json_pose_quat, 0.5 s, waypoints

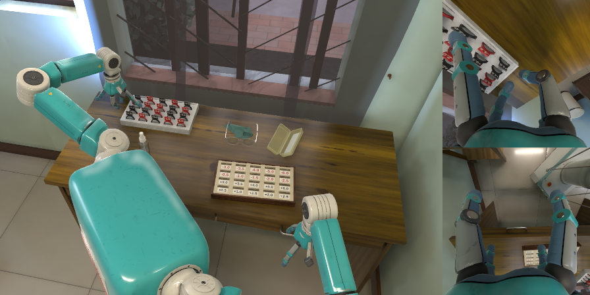R 397 -277 182, 0 0 -100, 0 100 0, 126, tips 0 -73 123, 72 0 123, 0 72 123, -72 0 123. L 198 624 138, -1 -1 -100, -69 -72 1, 17, tips 0 15 123, 90 0 114, 0 -15 123, -92 0 112. Base. Camera -80 -592 1197, 35 56 -75, 85 -53 0
{"right": {"position": [0.397, -0.277, 0.182], "rotation": [0.001, 0.000, -1.000, 0.000], "gripper": 0.126, "thumb": [0.000, -0.073, 0.123], "index": [0.072, 0.000, 0.123], "middle": [0.000, 0.072, 0.123], "ring": [-0.072, 0.000, 0.123]}, "left": {"position": [0.198, 0.624, 0.138], "rotation": [0.004, 0.928, -0.372, -0.002], "gripper": 0.017, "thumb": [0.000, 0.015, 0.123], "index": [0.090, 0.000, 0.114], "middle": [0.000, -0.015, 0.123], "ring": [-0.092, 0.000, 0.112]}, "base": [0.000, 0.000, 0.000]}

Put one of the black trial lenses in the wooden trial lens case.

{"right": {"position": [0.397, -0.278, 0.181]}, "left": {"position": [0.202, 0.632, 0.109], "rotation": [0.004, 0.929, -0.369, 0.001], "thumb": [0.000, 0.016, 0.123], "index": [0.094, 0.000, 0.111], "ring": [-0.096, 0.000, 0.108]}, "base": [0.000, 0.000, 0.001]}
